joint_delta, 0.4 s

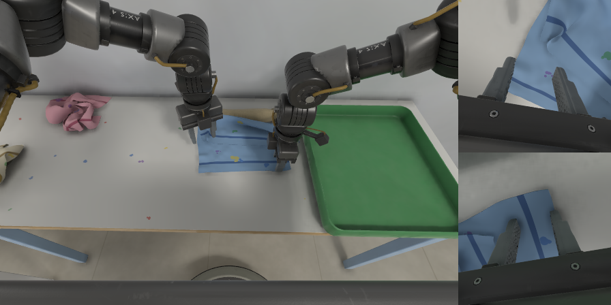R joints 100 17 -121 107 -60 1 89, 480 -146 14, 0 0 -100, -100 2 0, 40. L joints 104 6 -120 91 -61 14 18, 537 77 62, 1 0 -100, 40 -92 0, 49. Torso joints 643. Base. Head 0 55. Camera 122 0 568, 57 0 -82, 0 -100 0

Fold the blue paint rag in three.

R498500499499501498499500 L482506529528476473693500 B500500500
